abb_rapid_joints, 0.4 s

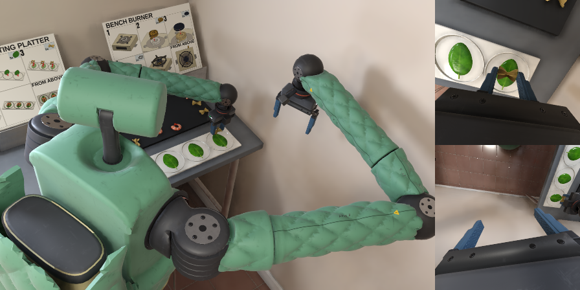R joints 93 48 -78 116 -82 102 -111, 679 -179 414, 0 0 -100, 0 100 0, 110. L joints 70 38 -85 95 68 -88 -48, 807 167 63, 3 10 -99, 96 -27 0, 41. Torso joints 807. Base. Camera -383 -510 1365, 61 34 -71, 57 -81 10
T_ROB_R: MoveAbsJ [92.8,48.0,-78.0,116.3,-82.5,101.7,-110.8], vmax, fine, tool0;
T_ROB_R: g_MoveTo 110.0;
T_ROB_L: MoveAbsJ [69.7,37.9,-85.2,95.1,68.2,-87.5,-47.5], vmax, fine, tool0;
T_ROB_L: g_MoveTo 41.2;
Set_torso [806.7];
Set_base [0.0,0.0,0.0];

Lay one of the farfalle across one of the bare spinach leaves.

T_ROB_R: MoveAbsJ [92.8,48.1,-78.0,116.4,-82.5,101.7,-110.8], vmax, fine, tool0;
T_ROB_L: MoveAbsJ [69.4,35.4,-85.9,95.2,67.1,-87.1,-50.9], vmax, fine, tool0;
T_ROB_L: g_MoveTo 36.6;
Set_base [0.2,0.0,0.0];
